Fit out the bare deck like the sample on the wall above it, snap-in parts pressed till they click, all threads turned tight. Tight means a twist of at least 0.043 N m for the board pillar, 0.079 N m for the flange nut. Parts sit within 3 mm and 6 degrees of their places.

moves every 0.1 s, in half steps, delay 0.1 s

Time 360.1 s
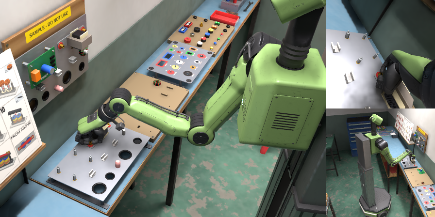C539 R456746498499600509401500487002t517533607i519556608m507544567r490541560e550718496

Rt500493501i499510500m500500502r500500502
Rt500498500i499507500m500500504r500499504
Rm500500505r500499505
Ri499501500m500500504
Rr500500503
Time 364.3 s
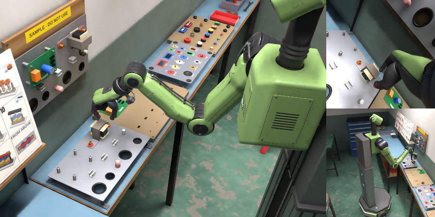C539 R468727517503599512400502509018t515523624i515567626m506544574r490540566e552718510

R530500547504516499500t500503499i500495499m500500499r500500499
R529500545504516499500t500502500i500497500m501500500r499500500
R529500545506516497500t500502499i500497499
R530500547506516497500t501505499i501497499m500500498r500500498
R530498547507514499500t501500500i500499500m500500501r501500500
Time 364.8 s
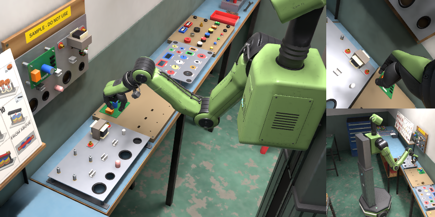C539 R476727529506599515403502525008t515530624i515561625m507544574r490540566e558718520

R529498545507514499500t500502500i500497500m500500499r500500499
R529500545506516497500m500500497r500501498
R529500545506516497500t499500500i500501500m500500501r500500501
R529498545507516496500t500499501i500504501
R530498547507516496500m500500502
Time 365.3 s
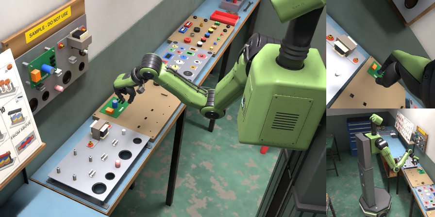C539 R485727541511598519408502539003t515533624i516558625m507544572r490541564e564717531

R530500547508516497500m500500501
R529500545508514497500
R529498545508516497500
R529498545508516497500
R529500545507516496500
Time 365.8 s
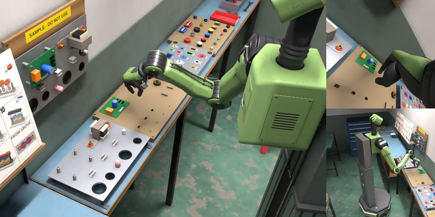C539 R493726554517596524415502552006t515531625i516562626m507543574r490540566e571713541

R529500545507516496500
R529498542508516497500
R527500541508514497500
R519500530506510497500
R509498514
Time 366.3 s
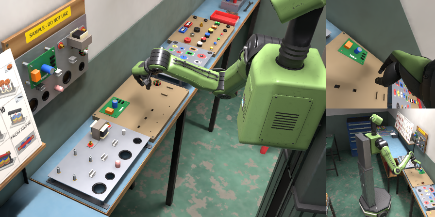C539 R501726566523593528423500564006t515531625i516562626m507543575r490540566e576708550

hold
R500500500500500500500
hold
B500500504
B500500513
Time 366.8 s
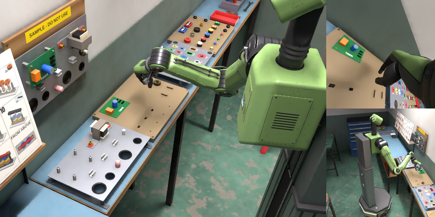C539 R502726568525593528425500566006t515531625i516562626m507543575r490540566e577707551

B500500528
B500500542
R497498497 B500500553
B500500562
B500500568
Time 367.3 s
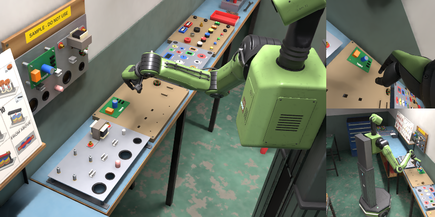C539 R489726555521593531417500556006t515531625i516562626m507543575r490540566e565707547

B500500572
R500500497 B500500573
B500500571
B500500565
B500500557
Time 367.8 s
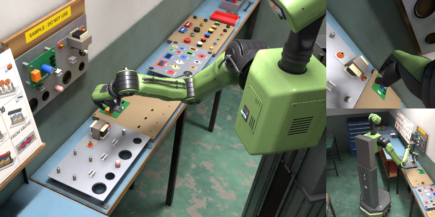C539 R466726521512593535405500532006t515531625i516562626m507543575r490540566e541707534

R501500501 B500500548
B500500535
B500500522
R501500501
hold
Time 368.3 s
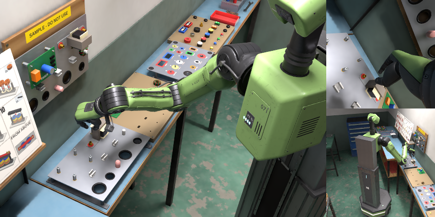C539 R457726499506593537401500516006t515531625i516562626m507543575r490540566e529707524

R501500501
hold
hold
R500502500
R500520497500492500500
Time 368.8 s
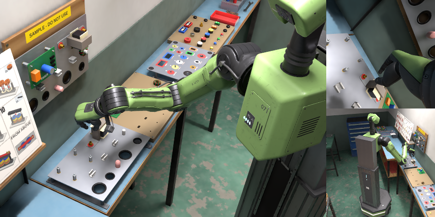C539 R457726499506593537401500516006t515531625i516562626m507543575r490540566e529707524

R499536493500486500500
R500540492500484500500
R499536493500486500500
R499522496500492500500
hold
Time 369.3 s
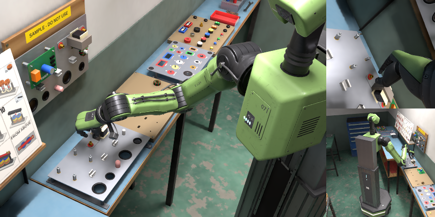C539 R457735498502593538400500505006t515531625i516562626m507543575r490540566e534709525

hold
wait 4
R501514499500496500500
R501530499500490500500
R503532500500490500500
R503528503500492500500
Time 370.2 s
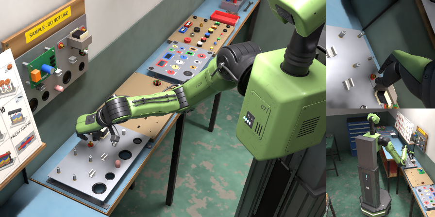C539 R457738497501593538400500501006t515531625i516562626m507543575r490540566e536710525

R503516508499500501500
R500504511499506501500
R482498502500502500500
R469500483500492500500
R493500468500482500500
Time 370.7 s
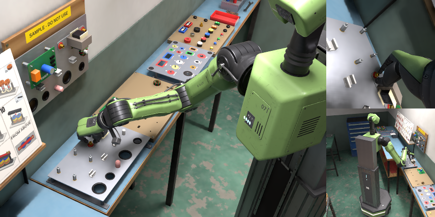C539 R456742499500593537400500500006t515531625i516562626m507543575r490540566e537710526

R525498463500480500500t502506499i499500500
R540498494500494500500t503508498
R536500530500514500500t501503499
R504502544500526500500t500500499
R473504544501526499500t500499500i500497499
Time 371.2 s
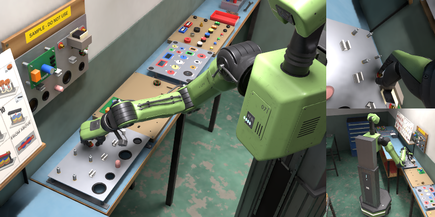C539 R460742496497593537400499494007t515533624i516565626m507543575r490540566e541710527

R459502510500508500500i501493498
R464498470500486500500i500498499
R498498453500474500500
R529496456500476503500i500501500
R540496491499494501500t507507499
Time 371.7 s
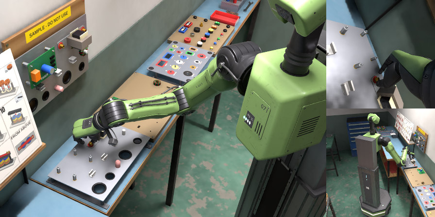C539 R454743496498593537400500494012t510525625i515561625m507543575r490540566e537711524

R534500528500512500500t502503500
R503502545500524500500t500501500
R473504544501528499500
R462504513500508497500i499494499
R466498472500484500500i500498500
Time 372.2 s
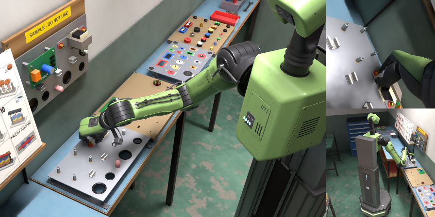C539 R457742500501593537400500504006t515532624i516563625m507543575r490540566e538709528

R497498455500474500500
R528496457500476500500
R540496491500494500500t507507499i500501500
R535500527500514500500t502502500
R503502545500526500500
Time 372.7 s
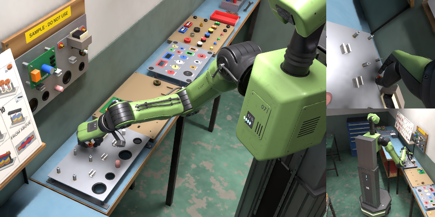C539 R458742494497593538400500490006t515531624i516562625m507543575r490540566e540711525

R473502544501526499500i499498500
R462502513500508500500t499500500i499494499
R465500473500486500500
R496498453500474500500
R527496456499476501500
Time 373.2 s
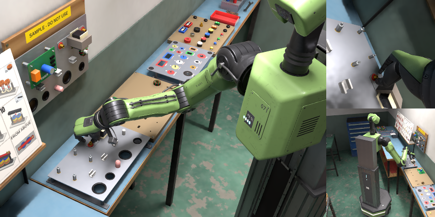C539 R454743499500593537400501499009t512528625i515562625m507543575r490540566e536710524

R541496490499494501500t507507499
R537500528500512500500
R503502545500524500500t501501500
R472504545501528499500
R460504514501508499500t499499500
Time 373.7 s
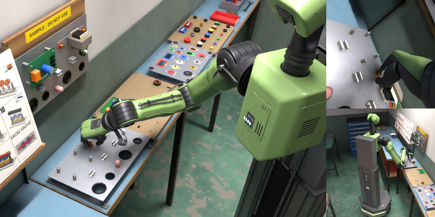C539 R459742497499593537400499498008t516532624i516567626m507543575r490540566e540709528

R466498472500484500500
R498496453500476500500
R528496457500476500500
R540496491500494500500t506507499
R535500527500514500500
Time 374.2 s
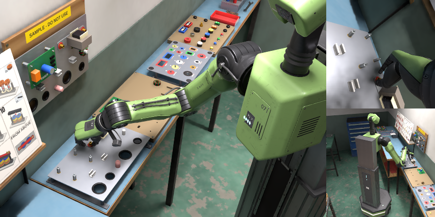C539 R456742494496593538401500490008t514529625i515562625m507543575r490540566e539711524

R503502545499524501500t501501500
R472504545501526499500
R462502513501508499500
R466498472500486500500t499500500
R497498455500476500500
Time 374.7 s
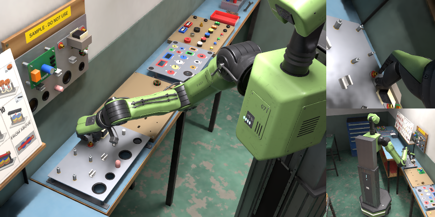C539 R455742500501593537400500503006t516532624i515562625m507543575r490540566e537709526

R528498457499476501500t504504500
R541496490499492501500t507507499
R535500527500512500500
R502502544500526500500t500501500
R472504545501528499500t499499500
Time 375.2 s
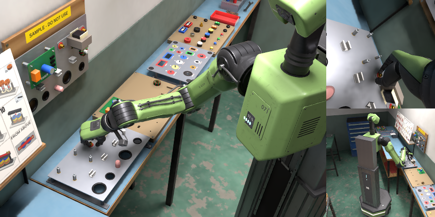C539 R460742495497593537400499493006t516532624i516564626m507543575r490540566e541710527

R462504516501508499500
R467500473500484500500
R498498453500476500500
R527496456500476500500t504503500
R540496491500494500500t507506499
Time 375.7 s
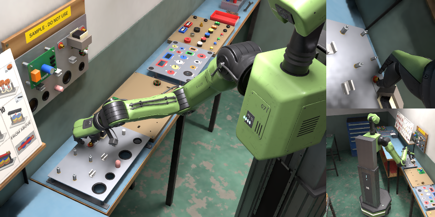C539 R454743496498593537400500494012t509526625i515562625m507543575r490540566e537711524

R534500528500514500500t502503500
R503502545500524500500t500501500
R475504545501526499500
R462502513500508500500
R464498470500486500500
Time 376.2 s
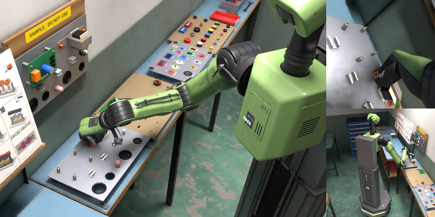C539 R457742500501593538400500504006t515532624i515563626m507543575r490540566e538709528

R497498452500476500500
R528498457499476501500
R541496490499492501500t508507499
R535500527500512500500t503503499
R503502545500526500500t501500500
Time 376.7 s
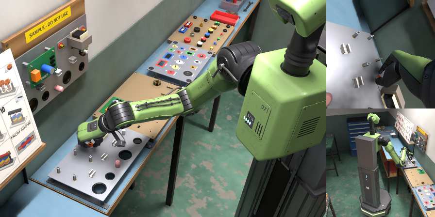C539 R458742494496593537400500490006t515531624i515562625m507543575r490540566e540711525

R472504545501528499500
R462508516500508497500
R465500473500484500500i500499500
R497496455500474500500
R529496456500476500500
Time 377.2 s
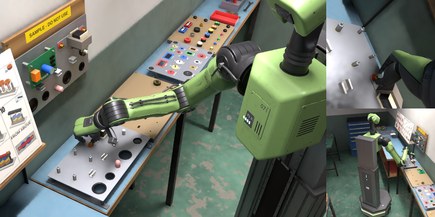C539 R453743499500593537400500499010t512527625i515562625m507543575r490540566e536710524

R541496490500494500500t505508499
R534500528500514500500t501503500
R503502545500526500500t500501500
R473504544501526499500
R460508514501508499500
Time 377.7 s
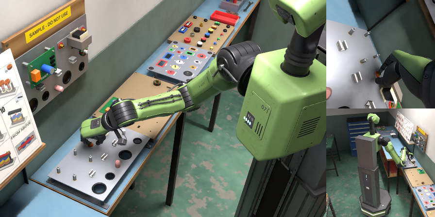C539 R459741498499593537400499499007t515532625i515566626m507543575r490540566e540709528

R460500478500488500500
R477498472500486500500
hold
Rt508507499
R496496496t509508499
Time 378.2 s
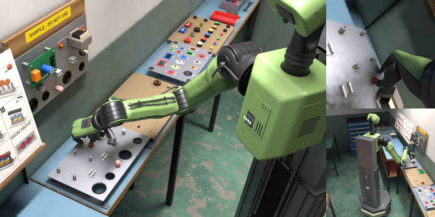C539 R453743498500593538400501497012t508526625i515562626m507543575r490540566e536710523

R499496490499498501500t510510498
R518496476499488501500t512511498
R537496466499482501500t513512498
R542494491499496501500t514513498
R536500530500514500500t501502500
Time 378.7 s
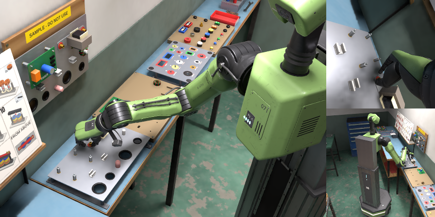C539 R456742494496593537401500489005t517533624i515562626m507543575r490540566e539711524

R503502548500526500500t496496501
R473504547501528499500t494495501
R462510516500510497500t496496501
R465502473501486499500
R497498452501474499500
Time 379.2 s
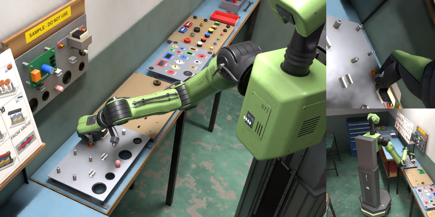C539 R455742501501593537400500504005t516533624i515562626m507543575r490540566e537709527

R529496456500474503500
R541496490499492501500t506506499
R536500530500514500500t502502499
R503502545500526500500t500501500
R473506547503528497500
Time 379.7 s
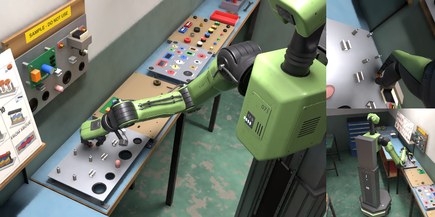C539 R460741496496593537400499494007t516532624i516564626m507543575r490540566e541710528

R459510513500508497500
R463502472500486500500
R498498453500474500500
R529496456499476501500
R541496490499494501500t507505499
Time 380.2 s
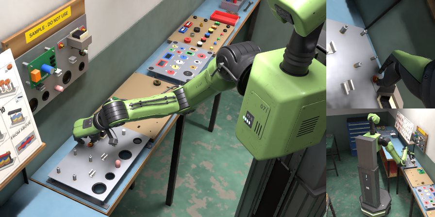C539 R454743496498593538400500494011t509527625i515562626m507543575r490540566e537711524

R534500528500514500500
R503502545500526500500t501500500
R473506547503526497500
R460510514500508497500t499500500
R462502473500486500500
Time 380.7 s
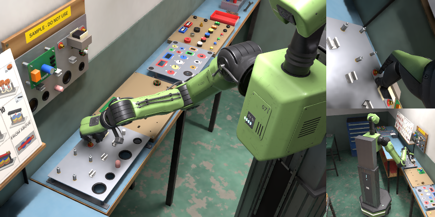C539 R458742501501593538400499504006t516531625i515562625m507543575r490540566e538708528

R496498453500474500500
R531496457500476500500
R544496490499494501500t508506499
R534500528500514500500
R503502545500526500500t501500500
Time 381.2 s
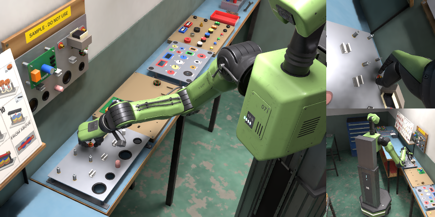C539 R459742494496593537400500491006t514531624i515562626m507543575r490540566e541711526

R473506547501526499500
R460510514500508497500
R463502472501486499500
R497498452500474500500
R529496456500476503500
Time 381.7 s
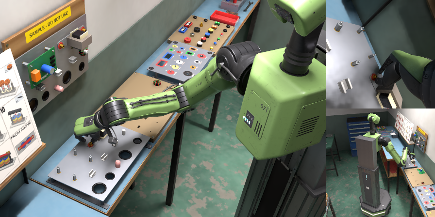C539 R454743499500593538400501500009t513529625i515562626m507543575r490540566e536710525

R542496491499494501500t507506500
R534500528500514500500
R503502545500526500500t500501500
R475506545503528497500
R460510512500508497500
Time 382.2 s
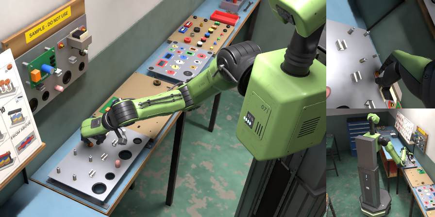C539 R459741498498593537400499499006t516532625i515562625m507543575r490540566e540709529

R463502472500484500500
R497498455501474501500
R529494459500476500500
R541496490499494501500t507506499
R535500527500512500500t502502500
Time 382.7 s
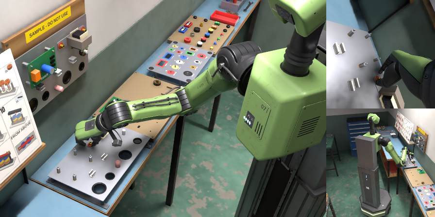C539 R456742494496593537400500490008t514530625i515562626m507543575r490540566e539711524

R507502530500516500500
R486506520501512499500t499500500
R479510502500502497500
R480510489500494497500
R483510492501494499500i499504501
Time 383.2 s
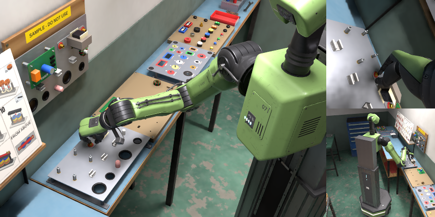C539 R458741497498593537400499497004t515532625i516559625m507543575r490540566e539710527

R484502499500498500500
R487498501500502500500i500501500
R486498503500502500500
R483500503500502500500t500504499
R483500503t499507499
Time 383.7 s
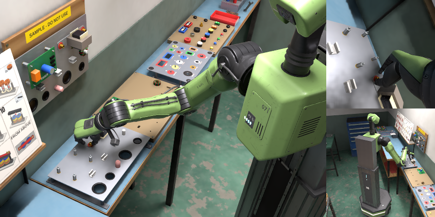C539 R454742497498593538400500496012t516526625i515562625m507544575r490540566e537710524

Rt499511498
Rt499515497
Rt498517497
Rt498519496
Rt498521495
R492502500t498522495
R490502499t498523494
R490500496499496501500t498525493
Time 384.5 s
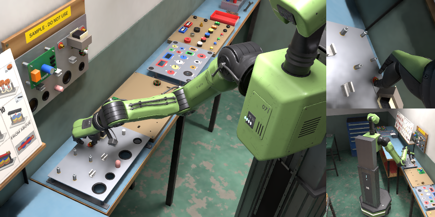C539 R453742497499593538400500497015t516523626i515562625m507544575r490540566e536711523

R489500494t499526493
R487500496500496503500t500527492
R487500496t501528492
Rt501530491
Rt501531490
